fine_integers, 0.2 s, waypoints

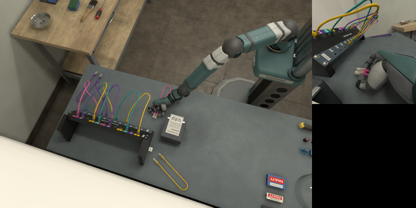R 626 547 841, 9 81 -58, 100 -9 4, 11, tips 17 28 107, 18 64 109, 6 45 62. Base. Camera 427 937 2090, 16 -34 -93, -95 -30 -5
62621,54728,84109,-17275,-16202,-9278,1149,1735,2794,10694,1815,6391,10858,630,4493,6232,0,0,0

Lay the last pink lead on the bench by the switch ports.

62612,54775,83954,-17343,-16160,-9339,1860,1636,2097,10792,1645,7213,10756,634,4253,7194,-5,0,-2
